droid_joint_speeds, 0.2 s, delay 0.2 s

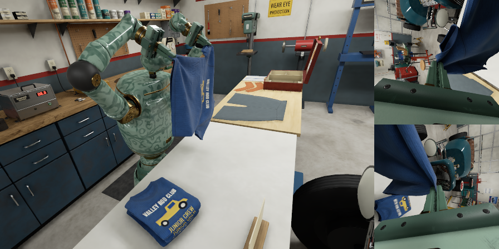R joints 163 45 -73 118 -129 134 -65, 384 -186 544, 84 0 -54, 54 0 84, 3. L joints 164 42 -73 116 152 -134 36, 383 169 548, 83 -1 -56, -56 0 -83, 3. Torso joints 238. Base. Camera 790 -806 631, -46 77 -45, 88 47 -8

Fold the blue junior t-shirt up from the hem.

[0.00, 0.00, 0.00, 0.00, 0.00, 0.00, 0.00, 1.00, 0.00, 0.00, 0.00, 0.00, 0.00, 0.00, 0.00, 1.00, 0.000, 0.000, 0.000, 0.00]
